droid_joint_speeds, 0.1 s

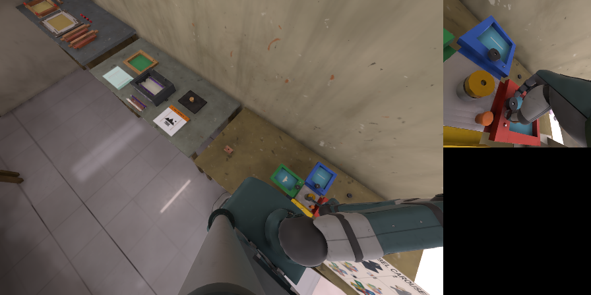R joints 38 69 128 -56 -23, 362 -238 944, -8 -24 -97, 94 -34 1, 22, tips 15 21 124, 15 72 125, 6 44 74. Torso joints 929. Base. Camera -18 210 1854, 27 24 -93, 66 -75 0

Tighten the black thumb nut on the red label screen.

[-0.05, 0.05, 0.03, -0.20, -0.50, 0.77, 0.000, 0.000, 0.000, 0.000, 0.000, 0.000, 0.000, 0.000, 0.000, 0.000, 0.000, 0.000, 0.00]
